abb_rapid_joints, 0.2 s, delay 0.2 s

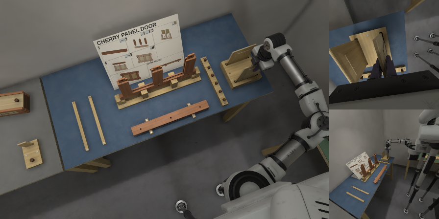R joints 78 98 -95 81 98 -86 -89, 708 -368 164, 0 0 -100, -100 -1 0, 14. Torso joints 683. Base. Camera 371 227 1228, 26 -10 -96, -35 -94 0
MoveAbsJ [78.3,97.6,-95.4,80.6,98.4,-85.9,-89.0], vmax, fine, tool0;
g_MoveTo 13.7;
Set_torso [683.3];
Set_base [0.0,0.0,0.0];

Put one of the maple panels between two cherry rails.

MoveAbsJ [72.1,103.9,-91.3,75.8,103.7,-92.1,-86.7], vmax, fine, tool0;
g_MoveTo 0.0;
Set_torso [682.1];
Set_base [0.1,0.2,0.0];
